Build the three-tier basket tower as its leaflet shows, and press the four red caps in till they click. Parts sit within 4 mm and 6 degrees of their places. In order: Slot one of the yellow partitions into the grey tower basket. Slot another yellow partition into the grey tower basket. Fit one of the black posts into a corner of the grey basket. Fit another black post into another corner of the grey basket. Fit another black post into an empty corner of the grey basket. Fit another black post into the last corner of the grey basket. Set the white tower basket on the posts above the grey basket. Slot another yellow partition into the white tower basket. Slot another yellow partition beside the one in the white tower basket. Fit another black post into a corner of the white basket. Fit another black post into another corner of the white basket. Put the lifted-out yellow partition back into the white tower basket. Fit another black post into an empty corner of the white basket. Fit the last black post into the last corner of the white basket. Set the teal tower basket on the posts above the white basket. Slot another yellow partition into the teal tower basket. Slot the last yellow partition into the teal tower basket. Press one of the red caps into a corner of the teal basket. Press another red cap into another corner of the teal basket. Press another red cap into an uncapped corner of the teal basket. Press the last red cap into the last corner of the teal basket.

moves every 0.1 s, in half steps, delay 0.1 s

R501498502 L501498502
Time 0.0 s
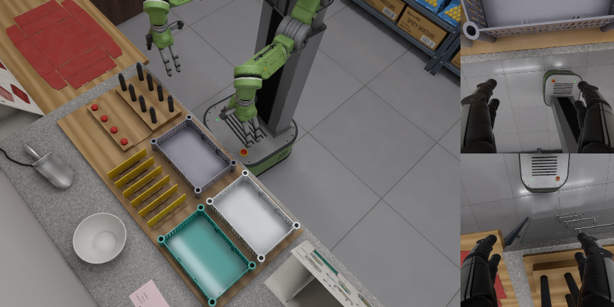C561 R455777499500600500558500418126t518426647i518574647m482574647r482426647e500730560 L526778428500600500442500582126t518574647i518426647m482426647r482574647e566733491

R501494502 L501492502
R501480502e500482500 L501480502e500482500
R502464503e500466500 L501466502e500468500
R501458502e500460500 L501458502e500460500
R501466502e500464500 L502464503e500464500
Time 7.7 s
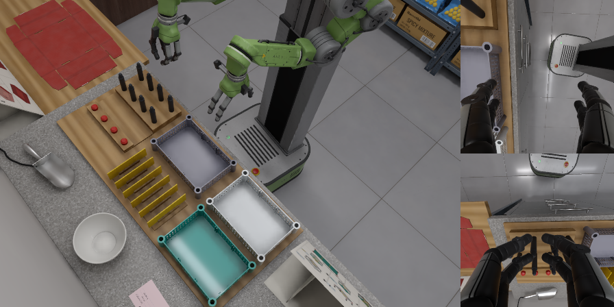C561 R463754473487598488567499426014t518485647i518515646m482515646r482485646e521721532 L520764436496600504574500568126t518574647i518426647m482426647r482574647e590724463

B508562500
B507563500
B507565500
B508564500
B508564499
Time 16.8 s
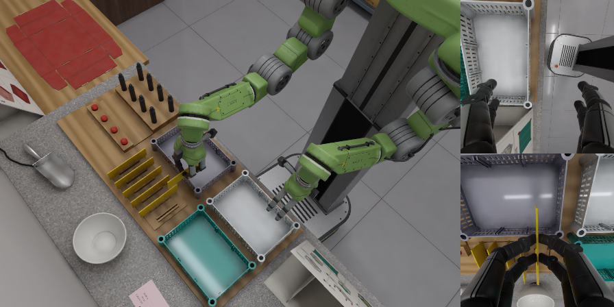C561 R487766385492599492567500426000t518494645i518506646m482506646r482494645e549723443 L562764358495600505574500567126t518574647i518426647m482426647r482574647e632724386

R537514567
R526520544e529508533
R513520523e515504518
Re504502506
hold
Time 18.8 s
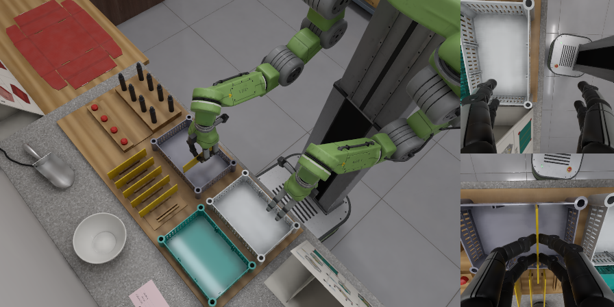C561 R494772397495600493567498426000t518495645i518506646m482506646r482494645e555726450 L562764358495600505574500567126t518574647i518426647m482426647r482574647e632723386

R502488501
hold
hold
hold
R501500503497500501500
R501502503
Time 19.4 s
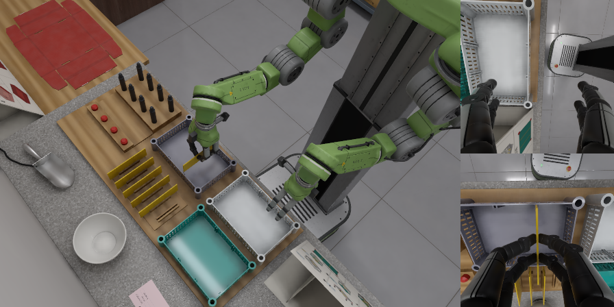C561 R494771397494599491567497426000t518494645i518506646m482506646r482494645e556726451 L562764358495600505574500567126t518574647i518426647m482426647r482574647e632723386

R501506503
R502508501
R502508501
R502508501
R502506501
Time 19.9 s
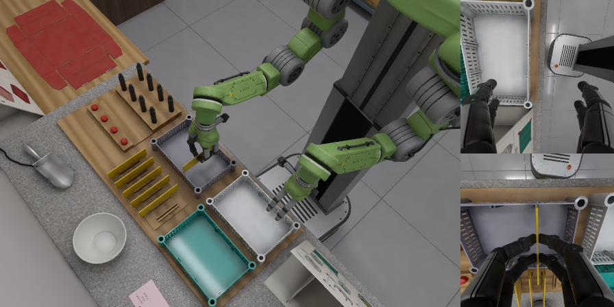C561 R494773397495599491567497426000t518494645i518506646m482506646r482494645e556727451 L562764358495600505574500567126t518574647i518426647m482426647r482574647e632723386

hold
hold
hold
R501506503
R501516503
R502522501
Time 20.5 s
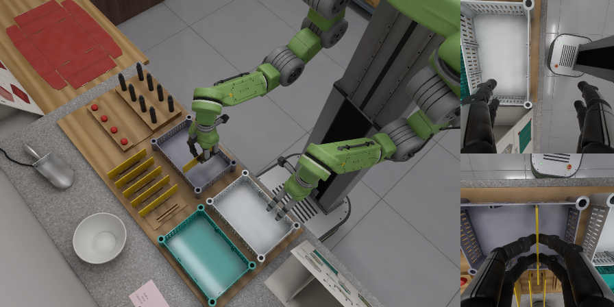C561 R494775397495599491567497426000t518495645i518506646m482506646r482494645e556728452 L562764358495600505574500567126t518574647i518426647m482426647r482574647e632723386

R502526501
R502526501
R501524503
R502518501
R502514501
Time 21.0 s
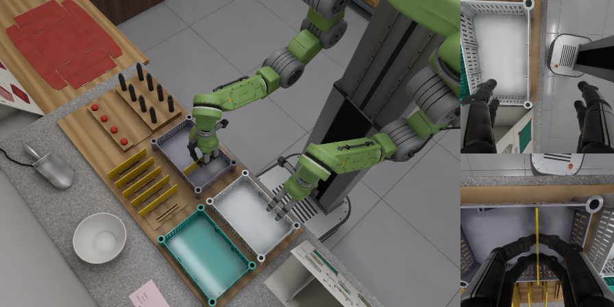C561 R494782397495599491567497426000t518495645i518506646m482506646r482494645e557731452 L562764358495600505574500567126t518574647i518426647m482426647r482574647e632723386

hold
hold
hold
Rt500514493i500478488m500478488r500521489
Rt500499500i500499500m500499500r500501500
R501496503i500501500m500501500r500499500
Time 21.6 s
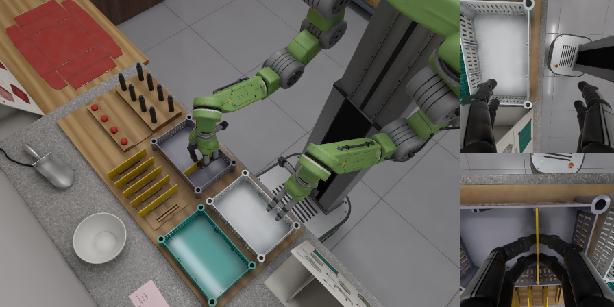C561 R494783397494599490567497426000t518493646i518507646m482507646r482493646e557731452 L562764358495600505574500567126t518574647i518426647m482426647r482574647e632723386

Rt500499500i500501500m500501500r500499500
Rt500499499i500501499m500501499r500499499
R502500501t500498499i500502499m500502499r500498499
Rt500494500i500506500m500506500r500494500
hold
Rt500496501
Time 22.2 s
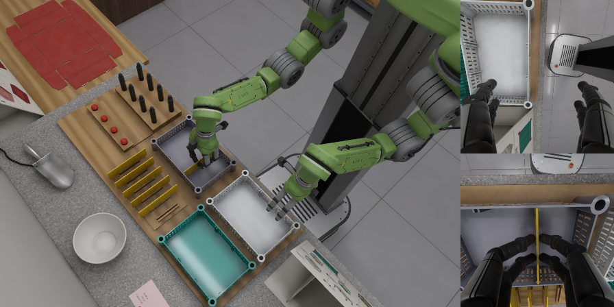C561 R494783397494599491567497426008t518488645i518512646m482512646r482488646e557731452 L562764358495600505574500567126t518574647i518426647m482426647r482574647e632723386

R502498501
R502494501
R502476501
R499454502
R484434497
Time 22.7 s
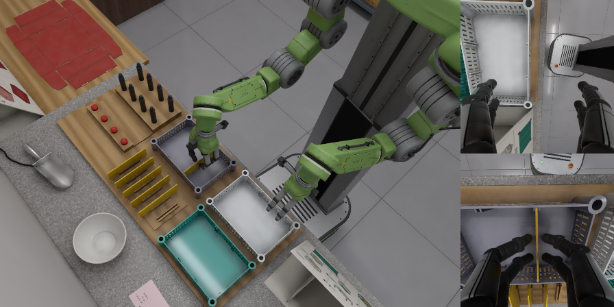C561 R494779397494599490567497426014t518485646i518515646m482515647r482486646e556729452 L562764358495600505574500567126t518574647i518426647m482426647r482574647e632723386

R463426492502500501500
R435446487
R412480480502502501500
R400502478
R398510477
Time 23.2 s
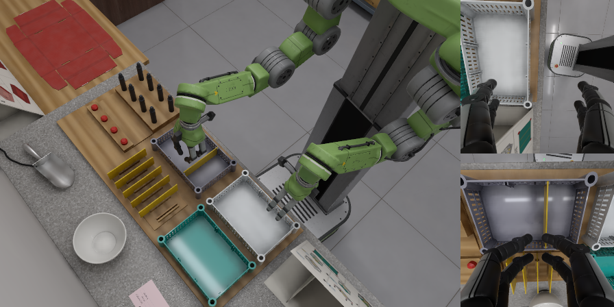C561 R478767394494600492567498426014t518485646i518515646m482515647r482486646e540721442 L562764358495600505574500567126t518574647i518426647m482426647r482574647e632723386

R401512481499500504500
R403510481
R406512480501500504500
R410514479
R431518486
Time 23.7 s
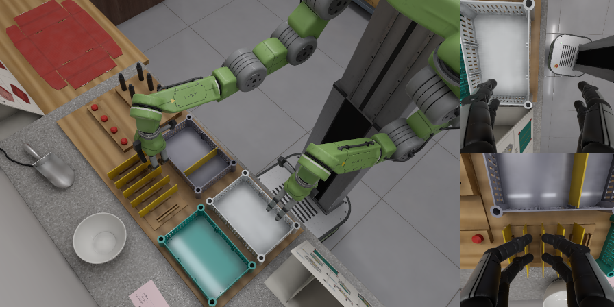C561 R448772387494600494567499426014t518485646i518515646m482515647r482486646e518710432 L562764358495600504574500567126t518574647i518426647m482426647r482574647e632723386

R457522490
R482516496
R498504499
R504500501
hold
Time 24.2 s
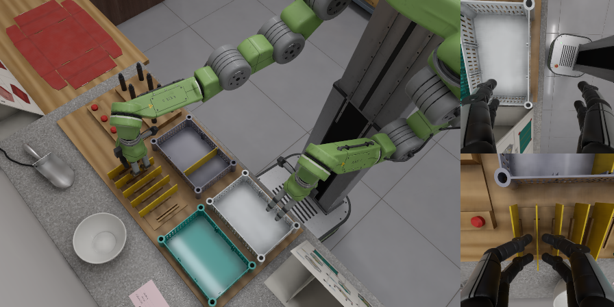C561 R442775386493600493567499426014t518485646i518515646m482515647r482486646e513707430 L562764358495600505574500567126t518574647i518426647m482426647r482574647e632723386

hold
hold
R500500500
R501500498
R503500499
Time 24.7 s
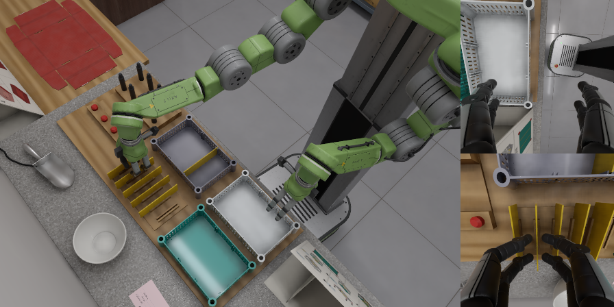C561 R442775386493599493567499426014t518485646i518515646m482515647r482486646e513707430 L561764358495600505574500567126t518574647i518426647m482426647r482574647e632723386

hold
hold
hold
R501512503
R501528503
R501532503
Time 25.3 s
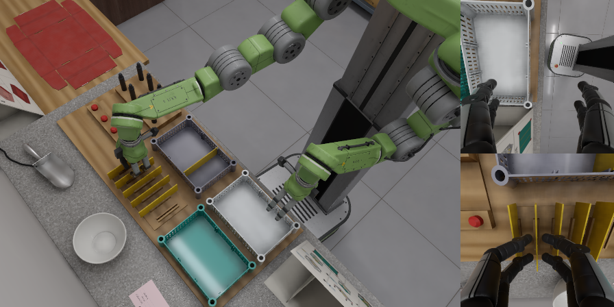C561 R442777386493599493567500426014t518485646i518515646m482515647r482486646e513707430 L562764358495600505574500567126t518574647i518426647m482426647r482574647e632723386

R501524503499500502500
R503512503
R506504502
hold
hold
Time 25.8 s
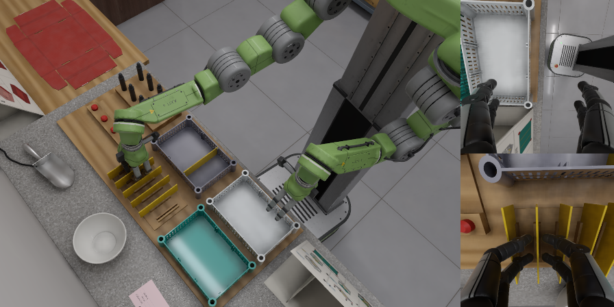C561 R442782386492599493567500426014t518485646i518515646m482515647r482486646e513709430 L562764358495600505574500567126t518574647i518426647m482426647r482574647e632723386

hold
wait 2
R501496503
hold
R504496501
hold
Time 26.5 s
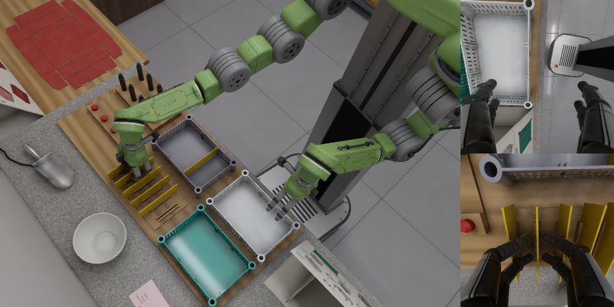C561 R442782386492599493567500426014t518485646i518515646m482515647r482486646e513709430 L562764358495600505574500567126t518574647i518426647m482426647r482574647e632723386

hold
Rt500504500i500495500m500495500r500504500
hold
Rt500504500i500495500m500495500r500504500
Rt500504500i500495500m500495500r500505500
Rt500504500i500495500m500495500
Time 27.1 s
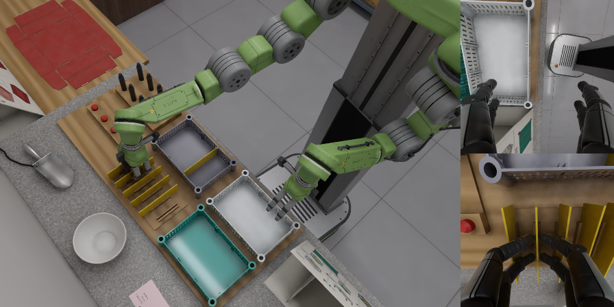C561 R442782386492599493567500426003t518490646i518510647m482510647r482490646e513709430 L561764358495600505574500567126t518574647i518426647m482426647r482574647e632723386

Rt500504500i500495500m500495500r500505500
Rt500501500i500498499m500498499r500502499
Rt500511494i500483491m500483491r500517491
Rt500522487i500468479m500468479r500532480
Rt500528481i500460469m500460469r500539470
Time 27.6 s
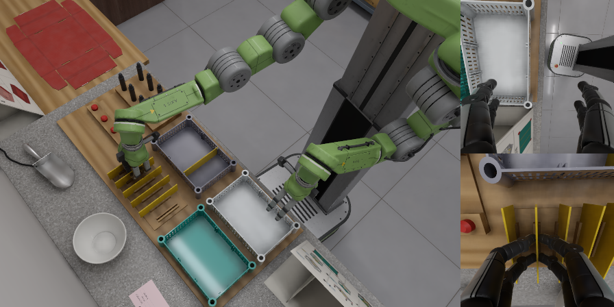C561 R442782386492599493567500426000t518493646i518507646m482506646r482493646e513709430 L562764358495600505574500567126t518574647i518426647m482426647r482574647e632723386

R502486501t500527482i500461470m500461470r500538471
R503464503i500462471r500538472
R510442508t500526483m500462471
R523428514
R542434526
